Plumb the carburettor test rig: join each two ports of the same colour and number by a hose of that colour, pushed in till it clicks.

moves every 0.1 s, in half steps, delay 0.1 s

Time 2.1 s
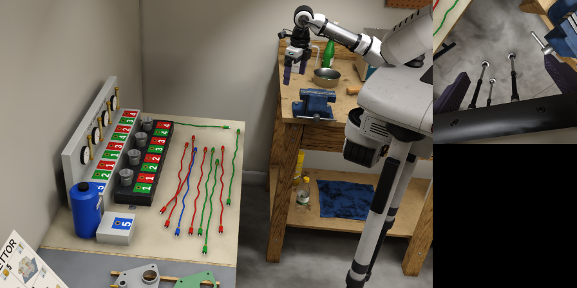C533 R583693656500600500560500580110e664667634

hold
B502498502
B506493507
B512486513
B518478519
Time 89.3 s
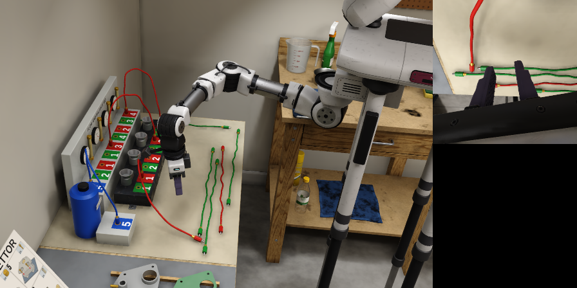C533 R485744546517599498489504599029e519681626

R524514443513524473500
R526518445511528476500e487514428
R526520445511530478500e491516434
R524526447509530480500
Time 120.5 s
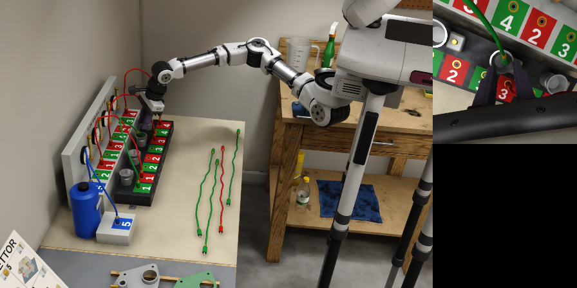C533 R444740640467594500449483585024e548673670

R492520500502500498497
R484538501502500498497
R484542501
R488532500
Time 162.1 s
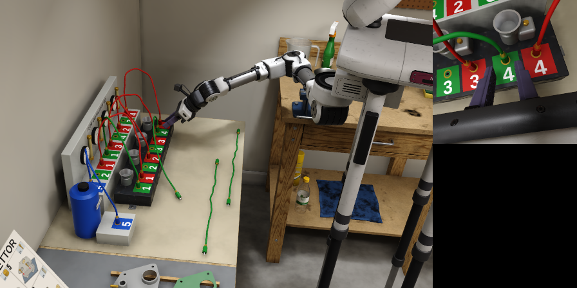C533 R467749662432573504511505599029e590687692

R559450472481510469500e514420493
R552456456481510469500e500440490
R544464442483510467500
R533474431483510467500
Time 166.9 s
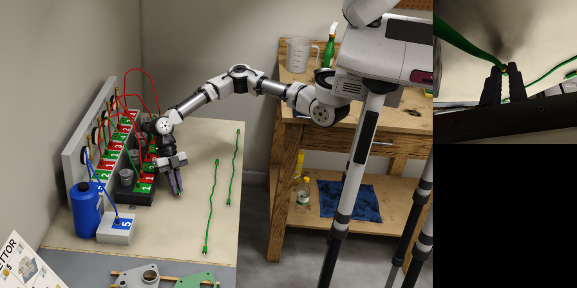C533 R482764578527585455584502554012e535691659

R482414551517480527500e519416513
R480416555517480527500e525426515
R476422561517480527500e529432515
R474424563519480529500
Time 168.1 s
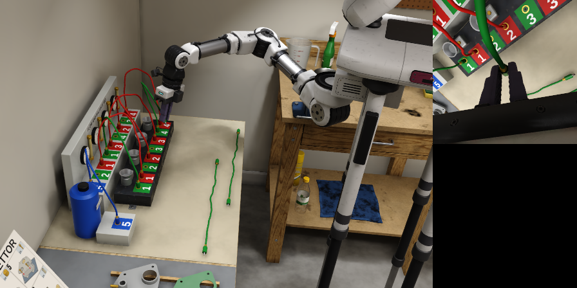C533 R464715619477597494545516588012e555664672

R443470568519480529500
R432494561517480529500e508510510
R427530539517482529500e496524506
R427560517517482529500e484538503
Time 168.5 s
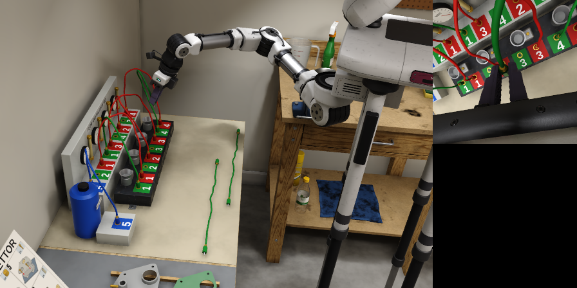C533 R451711634457590502529511595012e557666674

R428574503517480531500e478546501
R428578503517482529500e478550499
R430578503515484525500e472556493
R430576503511486522500e467556487
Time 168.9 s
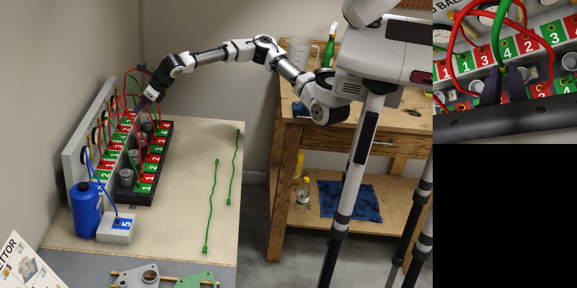C533 R436726636438579506513503599012e551677673

R432574503e465550479
R440568502
R452552500500500502500
R468538499
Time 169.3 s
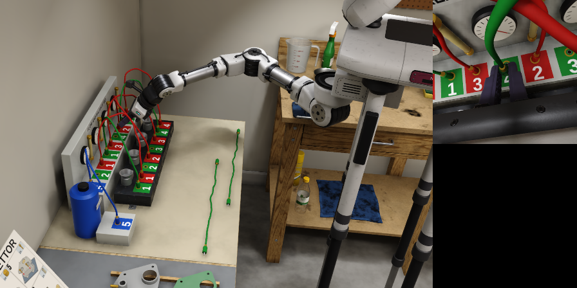C533 R422741637433574506508500600012e543686668

R484520499
hold
hold
hold
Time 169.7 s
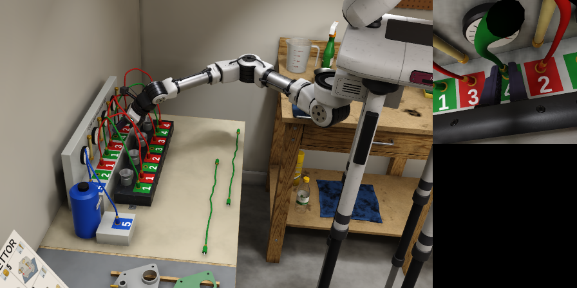C533 R419745637432573506508500600012e542688667

R500508498
R500516498
R500520500
R498522500
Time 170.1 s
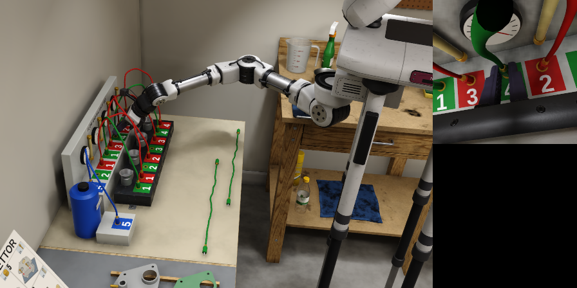C533 R419747636432573506508500600012e542689667

R500530500500500498500e494506494
R498542500500500496500e492514492
R496550500500500494500e490520490
R496556500500500492500
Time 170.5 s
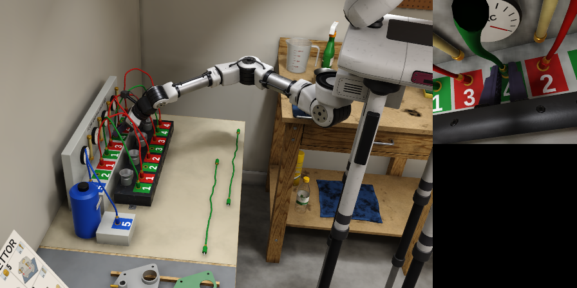C533 R419749637431572506508499600012e541691666

R496556500
R498544500
R498524500500500494500
R500502500500500496500
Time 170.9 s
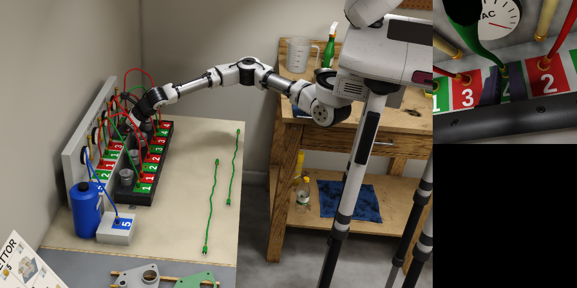C533 R419750637431572506508499600012e541691666

R502496500
hold
R502496498500500500500
hold
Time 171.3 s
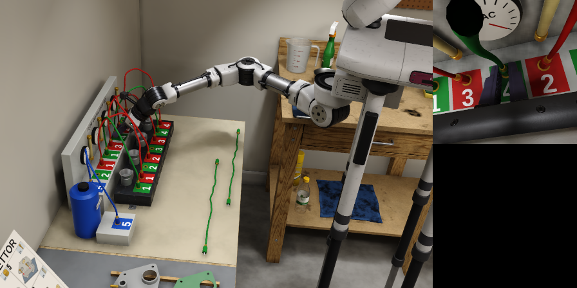C533 R419750637432573506508499600012e541691666

hold
R502496500500500500514
hold
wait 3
R500498500
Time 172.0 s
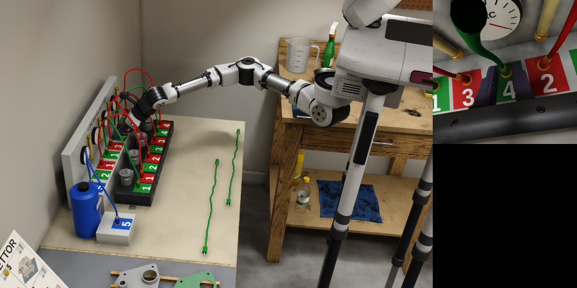C533 R419749637432573506508499600026e542691667

hold
hold
hold
R516482497500500500503
R536462497e525470523
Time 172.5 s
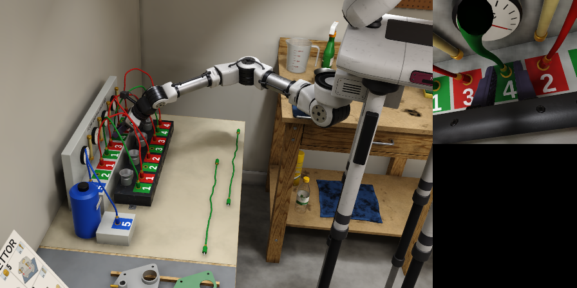C533 R419749636432573506508499600026e542691667

R554442496e539454532
R566432495502498498500e547444534
R570428495508492490503
R572426493515484481500
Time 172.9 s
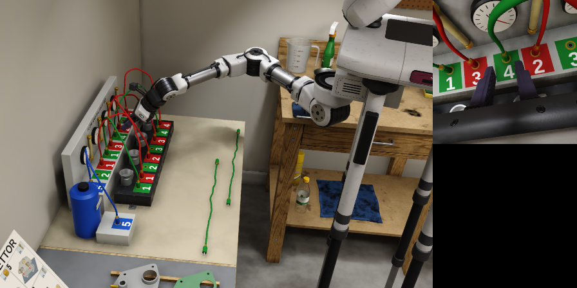C533 R432736635433574506507498600029e551678674

R572426493519478477500
R572426493519476475500e532428501
R570428495519476475500e528448501
R570432493521474475500e522470503
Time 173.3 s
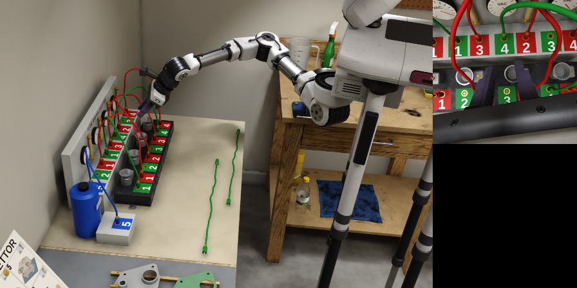C533 R447719634444583507490485598029e559665675

R570454491521476475500e514484503
R570476487521476475500e506498504
R567498485521476475500
R567512485519476475500e500506502
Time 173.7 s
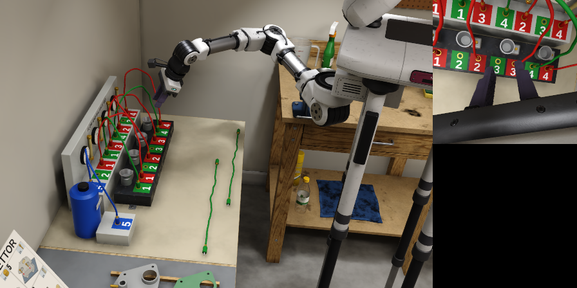C533 R462711632458590512469474591029e561663676

R565522483519476475500e494516502
R563530484521476475500
R561534482521476475500
R561536484521478475500
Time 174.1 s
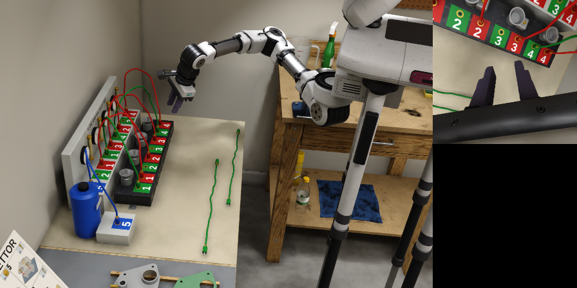C533 R476716628472594519448468579029e560664676

R559538486521478475500
R557540486519476475500
R555542486519476475500e483492485
R553544486521478475500e479490483
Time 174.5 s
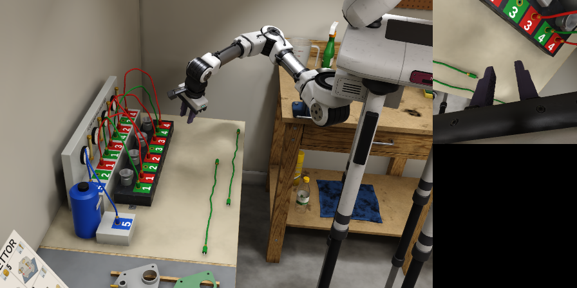C533 R489724624485594530430469564029e558663673

R554546488521478475500e475496481
R554548488519476475500e475502481
R552550490519476477500
R548550492521478477500
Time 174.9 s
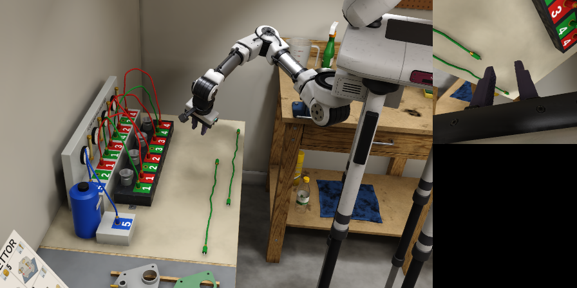C533 R500735622496591542415475545029e552663669

R546552492521478475500e465504473
R546554494519478475500e465500467
R542556500519476477500e463510465
R536558505519476477500e463524471
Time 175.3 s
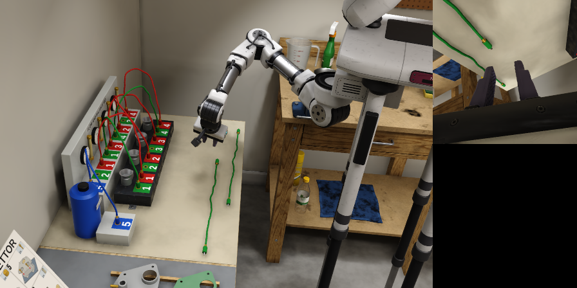C533 R511746620503583555405485527029e544664663

R527560513519478477500e465532475
R517558519517482479500e469532477
R509548522512488488500
R503538518506494494500
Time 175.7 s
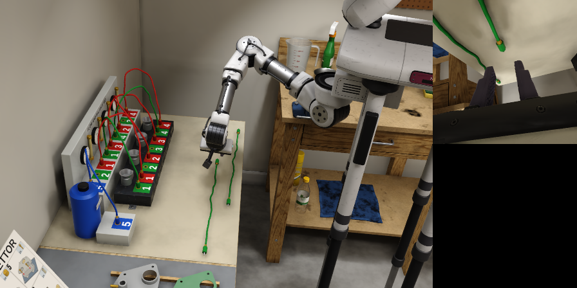C533 R516759623506574567401499510029e538671659

R500522510
R500506504
hold
hold
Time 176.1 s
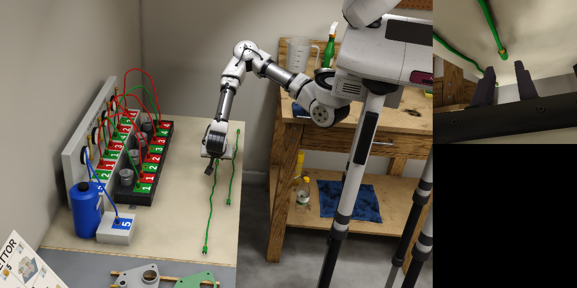C533 R516763625506573568400500509029e538673659

R500518510500498500497
R501534520
R501534520
R501526514
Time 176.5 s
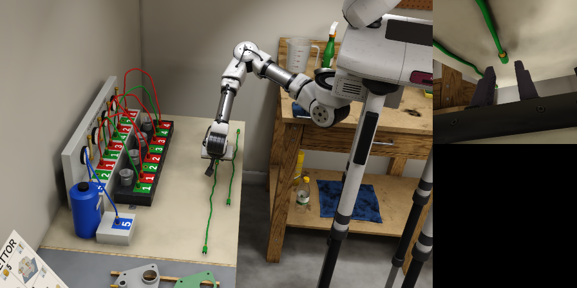C533 R516766628506573568400500508029e538675660

R500520510
R500512508
R500506504
hold
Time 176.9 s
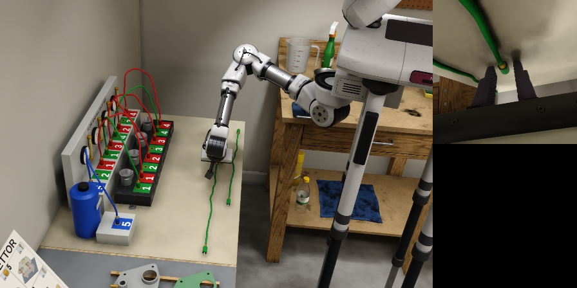C533 R516771630505573568400500508026e538677661

hold
R500500500500500500474
hold
hold
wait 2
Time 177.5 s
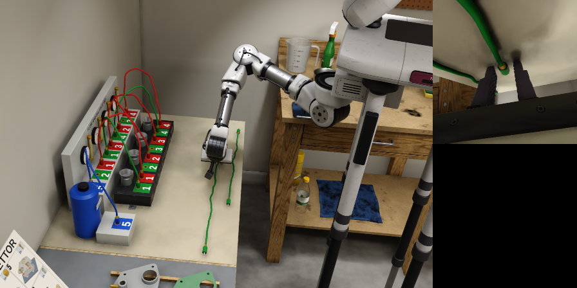C533 R516771630505573568400500508024e538677661

hold
hold
hold
R500480494498504500500
R500458488496510500500e508472502
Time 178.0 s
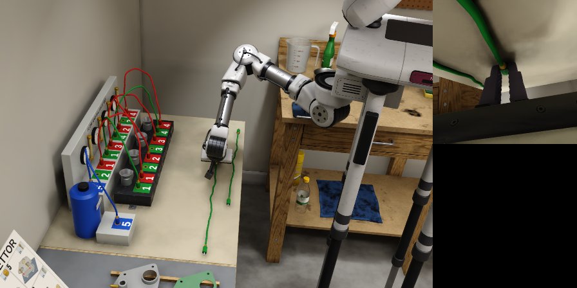C533 R516771630505573568400500508012e538677661

R495452486490520504500
R487456484486530507500
R481462483484536507500
R475466481484536509500
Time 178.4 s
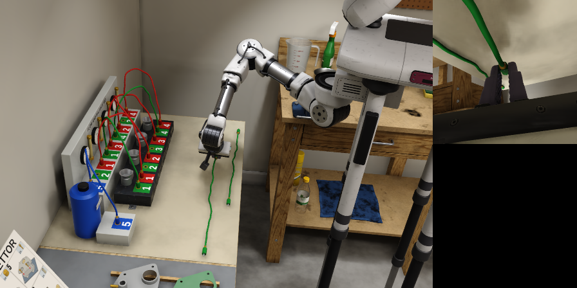C533 R515762627513578561403498522012e541673663

R471470481486534513500
R469472481486534513500e506492504
R467476479487534515500
R465476479489534516500
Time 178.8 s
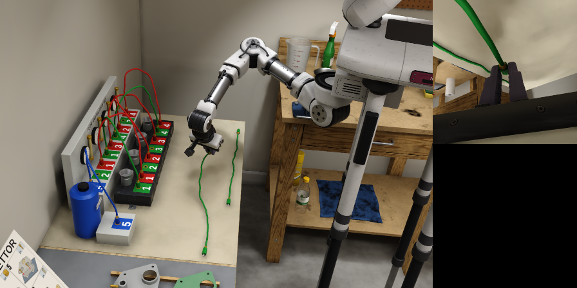C533 R508754623521586546414494550012e544671665

R463480479489532518500
R463480481489532518500
R463482481491532520500
R461484481491530522500
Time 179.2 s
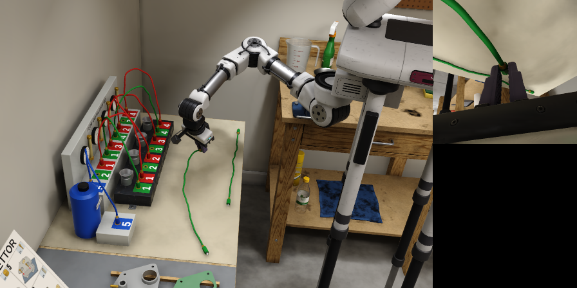C533 R500749619519592534430488571012e544672666

R459484482491528524500e504490500
R459484482491528526500
R459486480491528526500
R459488482491526528500
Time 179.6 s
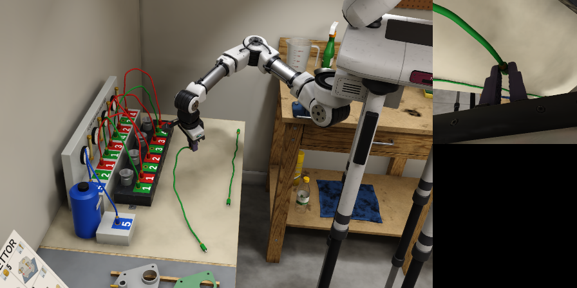C533 R492746615509596526448482583012e545670666

R457488482491524530500
R457488482491522530500
R457492482491522530500
R457494482491520532500
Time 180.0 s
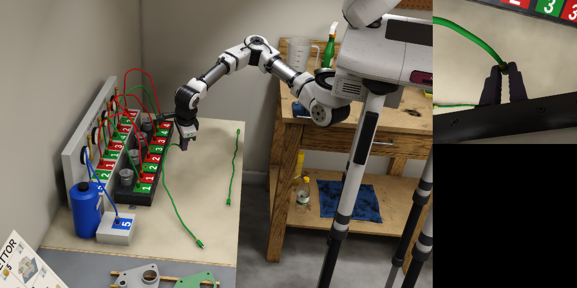C533 R483744611493598520469479593012e546670667

R455494484491518534500e504498504
R455496484489516534500e504500504
R455498484489516534500
R455500486489514534500
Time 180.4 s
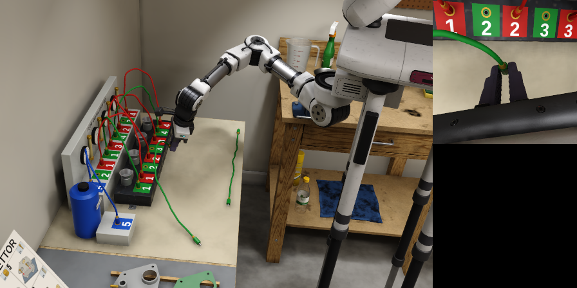C533 R473743607471594516487480597012e546671667

R455504486487512537500
R455508488487510537500
R458512490487508537500
R458518492485508535500
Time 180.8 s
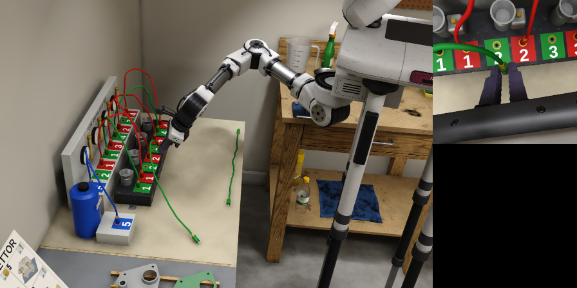C533 R462744604446583512503488599012e546678669

R460530496485506533500e505552514
R462542499487504531500e504560512
R468542501491502520500e502554508
R476534503496500510500
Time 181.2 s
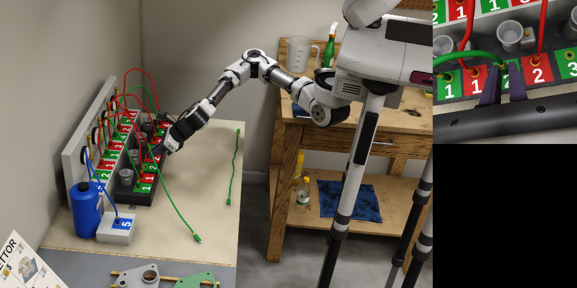C533 R454751603428570507508499600012e547690671

R488520500
R496508500
hold
hold
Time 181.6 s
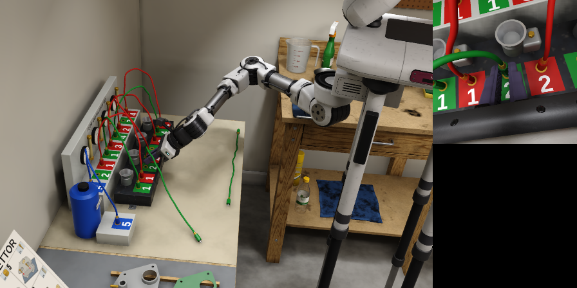C533 R451755604427568506508500600012e546692671

R500506500498500502500
R500512500
R500518500498500502500
R500520500
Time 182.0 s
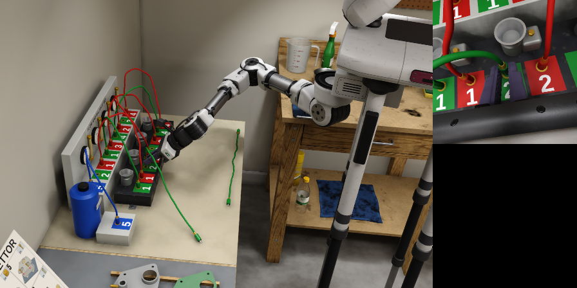C533 R451756604426567506508501600012e546695671

R500530500
R498540502500500496500e496514496
R496546502e494512494
R496546502500500492500
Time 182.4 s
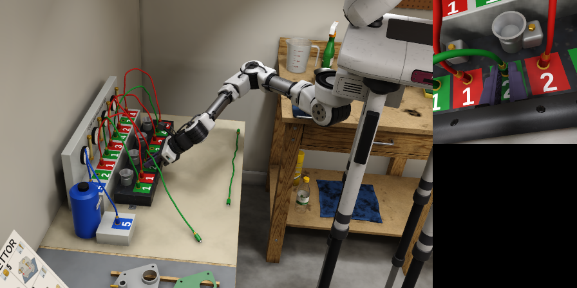C533 R451759603424565505508501600012e546697671

R496548502
R498544502
R500522502500502490500
R502500502500502492500
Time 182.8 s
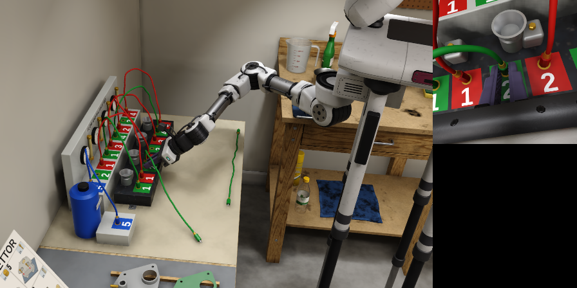C533 R451760603424564505508501600012e547698671

R502494502500500494500
Re498488498
R502494500
hold
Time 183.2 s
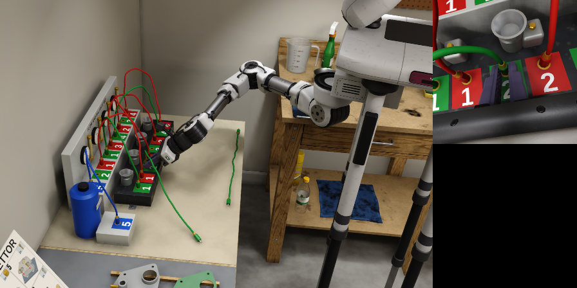C533 R451760603426567505508501600012e546696671

R502494500500500500514
hold
hold
R502496502
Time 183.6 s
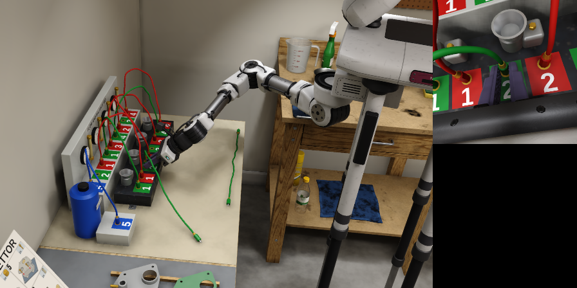C533 R451759603426567505508501600021e546696671

hold
hold
hold
R518484499
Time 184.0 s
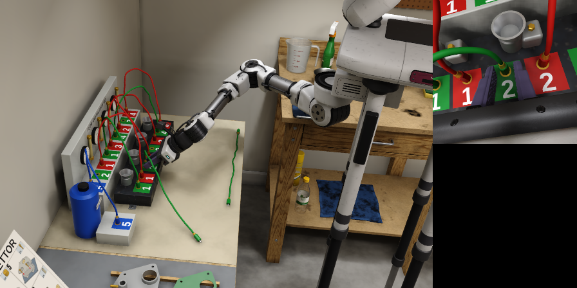C533 R452759604426567505508501600026e547696671

R538466497500500498503
R554454496494496488500
R560452492487492476500e531438521
R557458478485492471500
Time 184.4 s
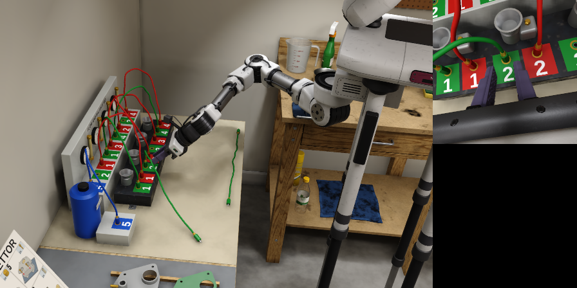C533 R462750603432573500505506600029e552688676

R549466464485492469500
R542476452487492466500
R538484446487494464500e479476481
R534490443489496464500
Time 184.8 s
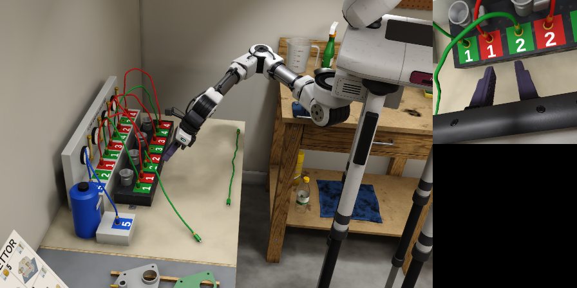C533 R472744593451587488503515599029e551680674

R530492443491496464500
R530496439491498464500
R530496439493502464500
R528498439495504464500e456502456
